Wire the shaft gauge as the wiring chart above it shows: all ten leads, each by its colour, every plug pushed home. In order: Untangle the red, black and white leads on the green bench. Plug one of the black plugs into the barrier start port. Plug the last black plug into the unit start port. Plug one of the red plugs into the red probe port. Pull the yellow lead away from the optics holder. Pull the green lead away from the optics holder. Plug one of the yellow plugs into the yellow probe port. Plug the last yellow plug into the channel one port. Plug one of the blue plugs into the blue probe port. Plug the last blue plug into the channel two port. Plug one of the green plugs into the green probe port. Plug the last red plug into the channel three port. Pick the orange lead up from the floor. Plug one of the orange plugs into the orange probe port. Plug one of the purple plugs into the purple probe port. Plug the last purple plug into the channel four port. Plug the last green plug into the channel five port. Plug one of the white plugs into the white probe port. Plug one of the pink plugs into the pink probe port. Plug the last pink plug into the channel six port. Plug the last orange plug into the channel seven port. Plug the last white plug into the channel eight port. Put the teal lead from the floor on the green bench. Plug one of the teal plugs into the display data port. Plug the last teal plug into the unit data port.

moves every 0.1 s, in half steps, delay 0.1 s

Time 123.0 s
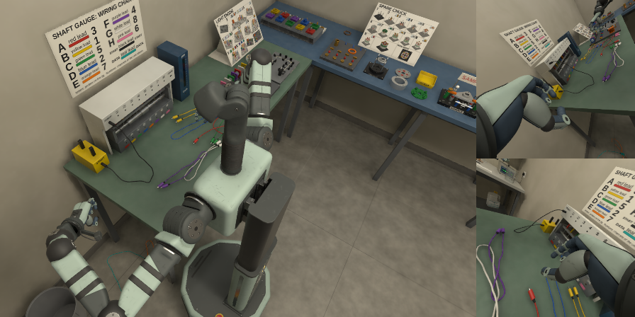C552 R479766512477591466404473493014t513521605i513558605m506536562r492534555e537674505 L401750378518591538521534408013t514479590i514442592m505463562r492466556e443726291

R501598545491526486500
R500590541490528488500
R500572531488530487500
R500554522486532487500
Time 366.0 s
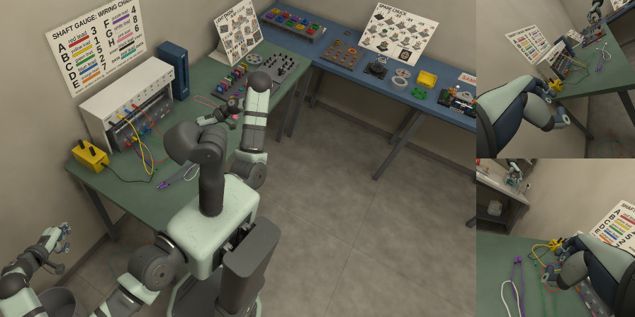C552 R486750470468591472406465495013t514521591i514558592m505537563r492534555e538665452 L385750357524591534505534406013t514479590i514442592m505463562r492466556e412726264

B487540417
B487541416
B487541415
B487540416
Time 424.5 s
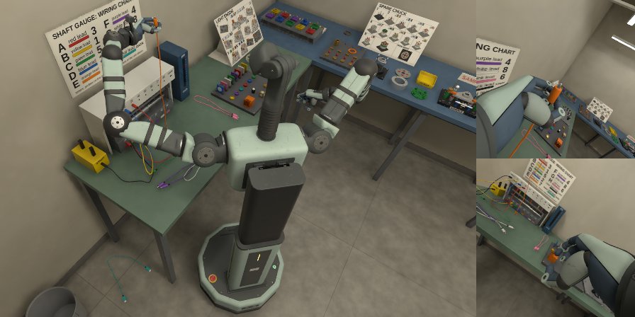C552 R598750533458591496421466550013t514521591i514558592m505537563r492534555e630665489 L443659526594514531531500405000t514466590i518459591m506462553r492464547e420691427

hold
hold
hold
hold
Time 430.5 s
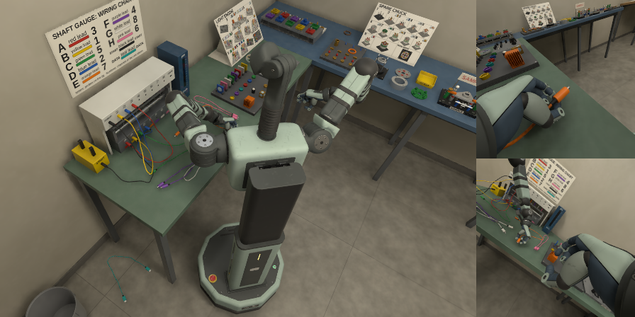C552 R598750533458591496421465550013t514521591i514558592m505537563r492534555e630665489 L522809536548580464439500421000t513465590i516458591m506462553r492464547e456721492

hold
Lt504486491
hold
hold
hold
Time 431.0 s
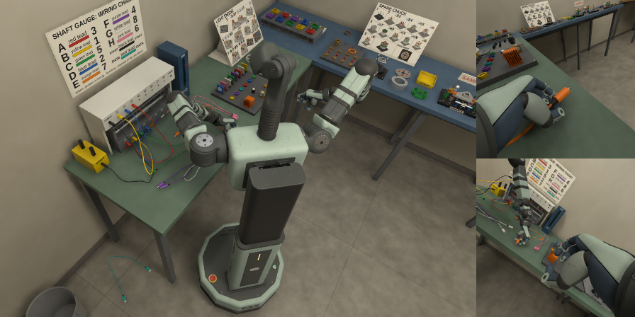C552 R598750533458591496421465550013t514521591i514558592m505537563r492534555e630665489 L522810536547581464439500421000t513465590i516458591m506462553r492464547e457722492

L496498499
hold
hold
L496500497
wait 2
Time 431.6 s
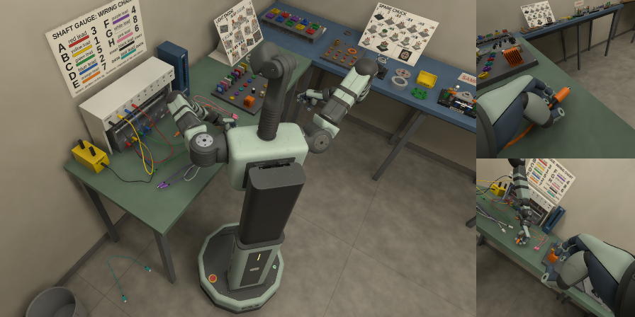C552 R598750533458591496421465550013t514521591i514558592m505537563r492534555e630665489 L522810536547581464439500421000t513465590i516458591m506462553r492464547e457722492

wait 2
Lt503491494i502508493m500500501r500501502
Lt502502499i500495498m500500503r500501504
Lt501512501i498485500m500502506r500503506
Lt501514502i498485501m500501507r500501505
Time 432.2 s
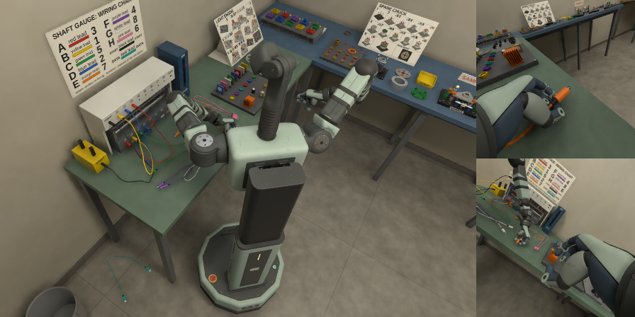C552 R598750533458591496421465550013t514521591i514558592m505537563r492534555e630665489 L521810536547581464439500421000t514466589i516456590m506462555r492465549e456722492

Lm500501506r500501505
Lt500505500
hold
hold
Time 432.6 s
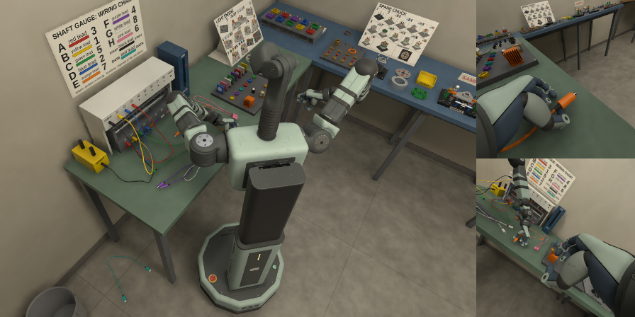C552 R598750533458591496421465550013t514521591i514558592m505537563r492534555e630665489 L521810536547581464439500421012t514479591i514443592m506464562r492466555e457722492

hold
L497498495t500503500i500497500
L495498493t499507501i499493500
L494498491t499509501i499492500
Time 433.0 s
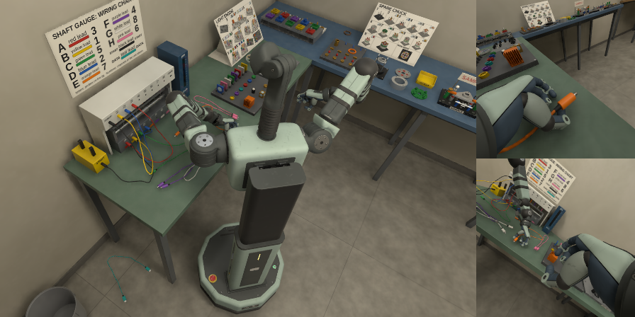C552 R598750533458591496421465550013t514521591i514558592m505537563r492534555e630665489 L521810536547581464439500421015t514480590i514441592m506464562r492466555e456722492

L492498488t499506500
L492498488
L494498491
hold
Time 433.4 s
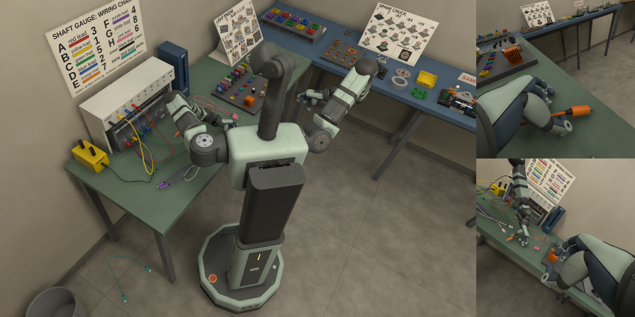C552 R598750533458591496421465550013t514521591i514558592m505537563r492534555e630665489 L520810534547581464439500421026t513488591i513434592m506464562r492466555e455721491

hold
hold
hold
hold
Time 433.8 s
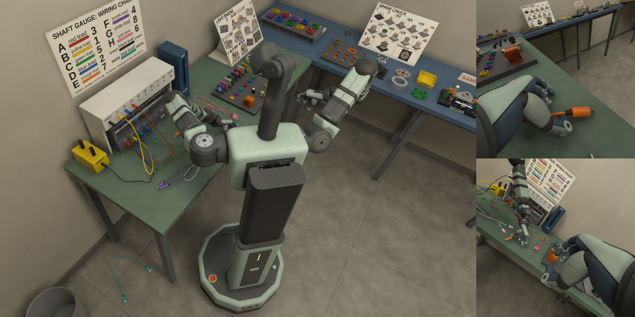C552 R598750533458591496421465550013t514521591i514558592m505537563r492534555e630665489 L520810534547581464439500421026t513488591i513434592m506464562r492466555e455721491

L500494500t500503500i500497500
L502488502t500506503i500494503
L505482505t500509507i500491507
L505482505t500510510i500490510
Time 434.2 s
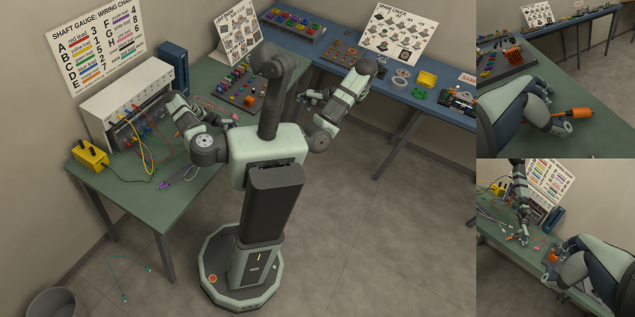C552 R598750533458591496421465550013t514521591i514558592m505537563r492534555e630665489 L520809534547581464439500421030t513490591i513431592m506464562r492466555e455720491

L506484503t501511510i500490510
L504488503t501507507i500495507
L502490500t500504503i500497502
hold
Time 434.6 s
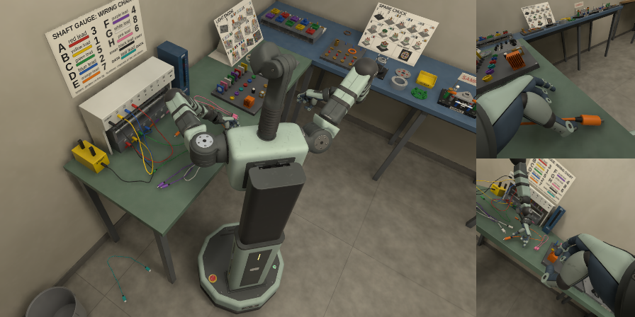C552 R598750533458591496421465550013t514521591i514558592m505537563r492534555e630665489 L521806536547581464439500421051t514504604i513417605m506464562r492466555e455718492

Lt499501500i500499500
hold
hold
hold
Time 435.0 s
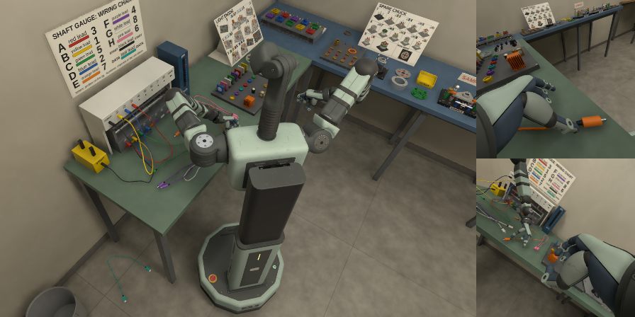C552 R598750533458591496421465550013t514521591i514558592m505537563r492534555e630665489 L521805536547581464439500421052t513505604i513416605m506464562r492466555e455718492

hold
L498488498t500499500
L496476497t500496498i500504498
L491460494502500500500t500493494i500507494
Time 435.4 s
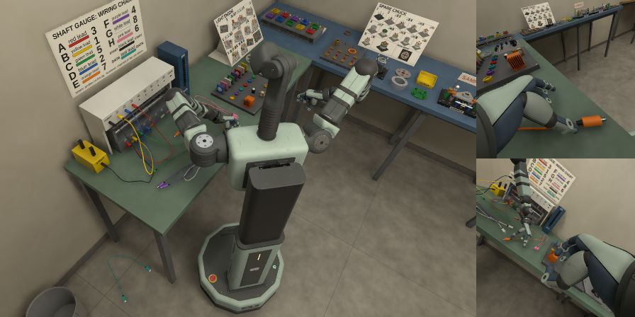C552 R598750533458591496421465550013t514521591i514558592m505537563r492534555e630665489 L521804536547581464439500421051t512504604i513416605m506464562r492466555e455716492

L480452488t500490489i500509490
L458444477506498501500t500490488i500509488
L435442467508498502500t500490492i500509492
L420440460510498502500t501490496i501509496e432448442
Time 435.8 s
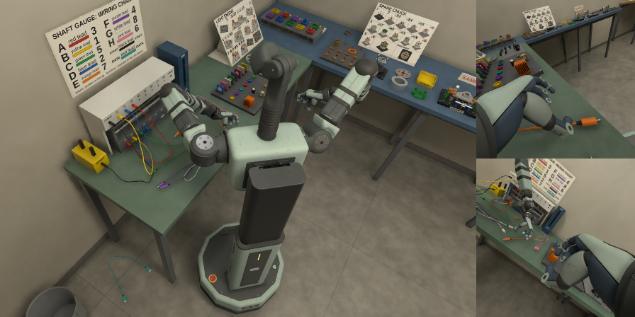C552 R598750533458591496421465550013t514521591i514558592m505537563r492534555e630665489 L516794533546582467440502420032t513492593i513430594m506464562r492466555e447705486

L415442455508498500500t501490499i501510499e432450432
L413440454510498500500t501495499i501505499e437454427
L413440454510498502500i500505500
L413440456510498502500i500503500
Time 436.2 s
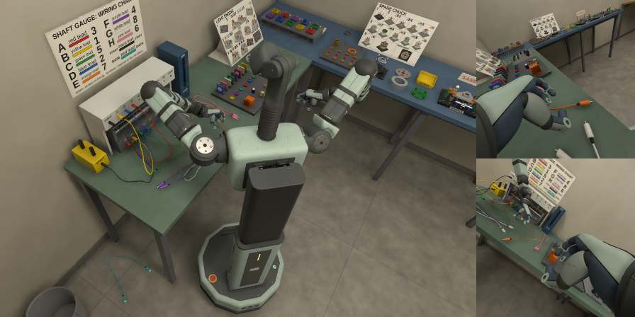C552 R598750533458591496421465550013t514521591i514558592m505537563r492534555e630665489 L498782524546585474441507419018t514482591i514439591m506464562r492466555e434695470

L415442457508498502500
L413442456508496502500t500497500
L413440454510496502500t500499500i501503499
L413440454510498502500t500495499i501506498m500499498r500500498
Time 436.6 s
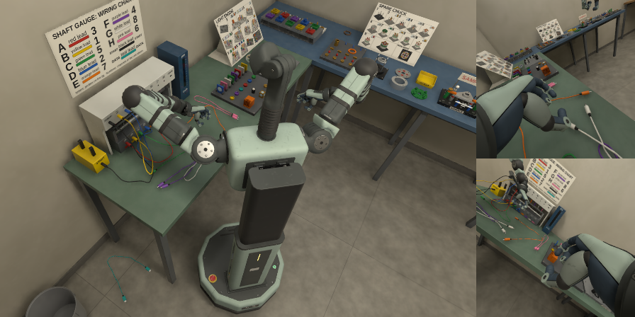C552 R598750533458591496421465550013t514521591i514558592m505537563r492534555e630665489 L482771517546587480443511418016t514482590i514442592m506464562r492466555e427689455

L415440455510498502500t500498500i500499500m500499500r499500500
L419444458513496505500t500499500r500500501
L426450461517496505500i499497501r500500501e496486414
L443462468520494504500e523450458
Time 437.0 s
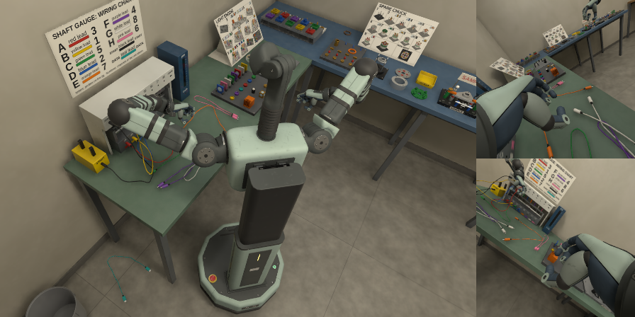C552 R598750533458591496421465550013t514521591i514558592m505537563r492534555e630665489 L465759508545589489445518418012t514478590i514443591m506463562r491466555e423685432

L456470475520494504500e544424496
L463474479519494506500e546428515
L469474482519494506500e537450511
L471478482520494504500e527466509
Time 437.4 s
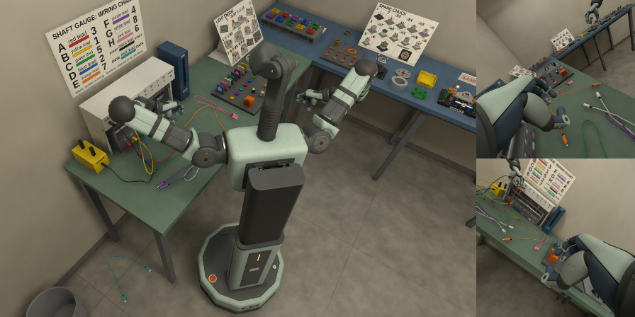C552 R598750533458591496421466550013t514521591i514558592m505537563r492534555e630665489 L454752502541591506448529420013t514479590i514442591m506463562r492466555e431671428

L478486486514496503500e515482507
L489494492506498501500
hold
hold
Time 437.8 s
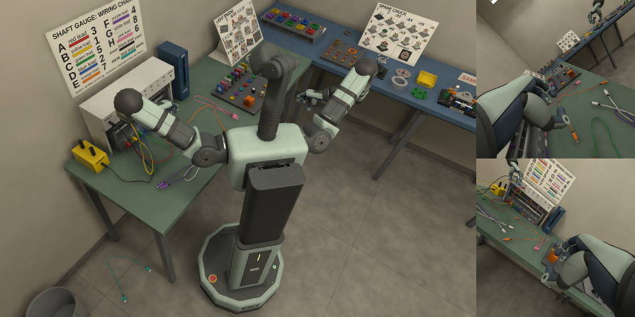C552 R598750533458591496421466550013t514521591i514558592m505537563r492534555e630665489 L450750500539591514450534421013t514479590i514442591m506463562r492466555e433669428

L502500500
hold
B500501502
B499503508
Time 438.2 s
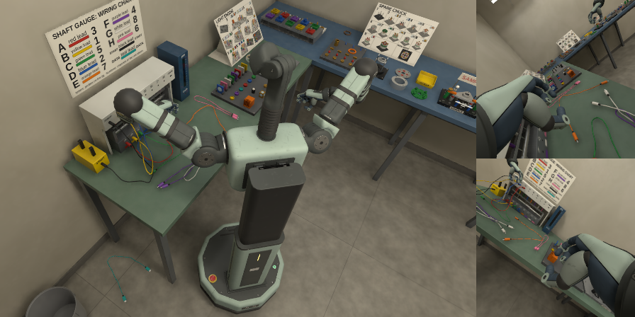C552 R598750533458591496421466550013t514521591i514558592m505537563r492534555e630665489 L450750500539591514450534421013t514479590i514442591m506463562r492466555e433669428

B498506519
B496510532
B495515544
B494518554
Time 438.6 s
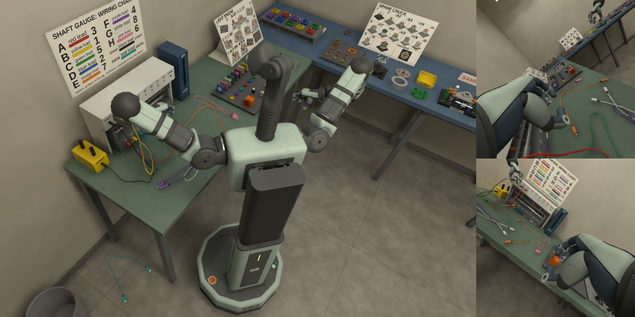C552 R591750534458590494418465546013t514521591i514558592m505537563r492534555e624665492 L445750495538591516454534418013t514479590i514442591m506463562r492466555e431669421

B493521562
B491523569
B490525575
B489526579
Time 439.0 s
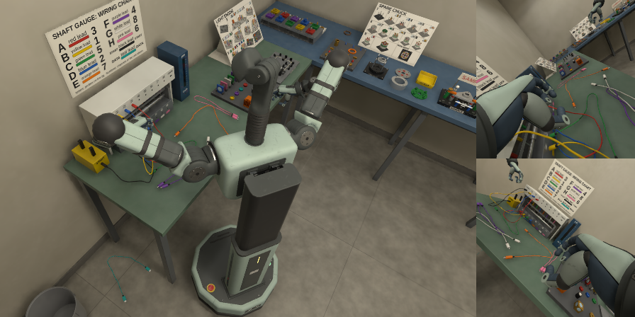C552 R562750535460591486412466531013t514521591i514558592m505537563r492534555e604665499 L426750471535591522468534411013t514479590i514442591m506463562r492466555e425669397

B489527582
B490527582
B490526581
B490525577
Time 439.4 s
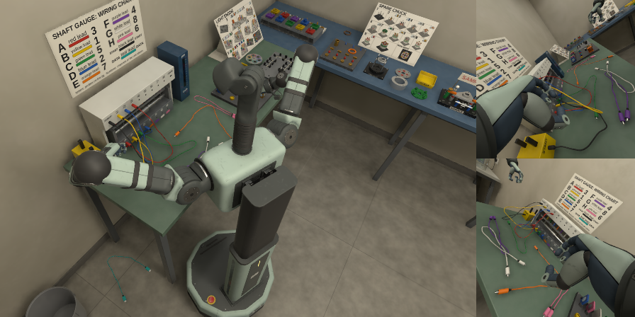C552 R522750527465591477406466507013t514521591i514558592m505537563r492534555e567665504 L406750430528591531493534406013t514479590i514442591m506463562r492466555e425669354

B491523571
B492521564
B493518555
B494516546
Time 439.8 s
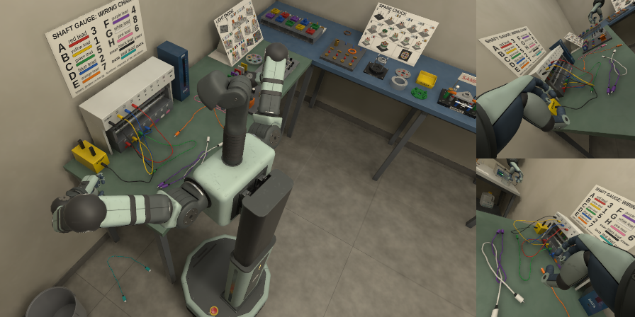C552 R493750514470591470407466488013t514521591i514558592m505537563r492534555e543665501 L399750396522591536511534407013t514479590i514442591m506463562r492466555e432669327

B496512535
B498508523
B499503511
hold
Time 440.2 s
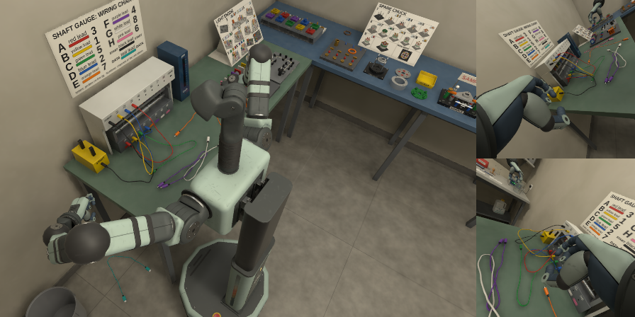C552 R481750507473591468408466480013t514521591i514558592m505537563r492534555e535665498 L398750380519591538520534408013t514479590i514442591m506463562r492466555e436669317

hold
hold
hold
hold
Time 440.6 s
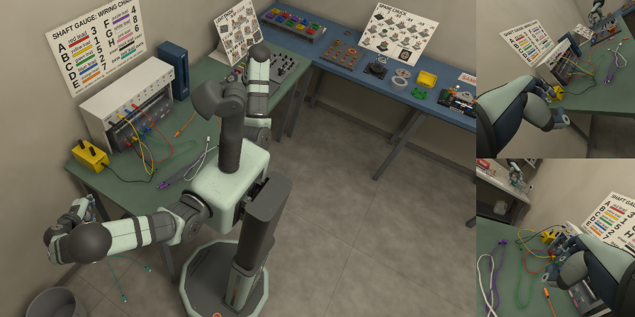C552 R481750507473591467408465480013t514521591i514558592m505537563r492534555e534665498 L399750381518591537520534408013t514479590i514442591m506463562r492466555e436669317

hold
hold
hold
R494514509498506498500
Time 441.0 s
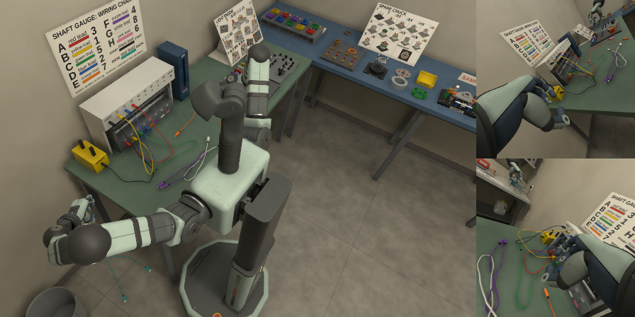C552 R480750507473591467408466480013t514521591i514558592m505537563r492534555e534665498 L398750380518591538520534408013t514479590i514442591m506463562r492466555e436669317

R484532519495514493500
R472550531492522488500
R466562540491526486500
R461570545489530484500
